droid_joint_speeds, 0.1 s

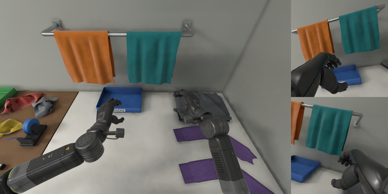R joints 11 12 -6 109 29 -39 13, 551 -150 984, 57 48 -67, 79 -9 60, 56, tips 15 12 125, 21 82 126, 4 83 125, -12 83 122, -28 85 109. L joints 31 45 -60 123 -25 -59 102, 491 116 985, 64 -36 -68, -77 -24 -60, 56, tips 15 -11 124, 21 -82 125, 4 -83 125, -13 -83 121, -27 -85 109. Torso joints 353. Base. Head 0 42. Camera 78 0 1452, 74 0 -67, 0 -100 0

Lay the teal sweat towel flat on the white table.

[0.18, 0.00, 0.07, -0.33, 0.35, 0.14, 0.38, 0.41, 0.000, 0.000, 0.000, 0.000, 0.000, 0.000, 0.000, 0.000, 0.000, 0.000, 0.000, 0.000, 0.000, 0.000, 0.000, 0.05, -0.06, 0.27, -0.38, 0.32, 0.60, 0.47, 0.41, 0.000, 0.000, 0.000, 0.000, 0.000, 0.000, 0.000, 0.000, 0.000, 0.000, 0.000, 0.000, 0.000, 0.000, 0.000, -0.002, 0.000, 0.000, 0.00, 0.00, 0.00]
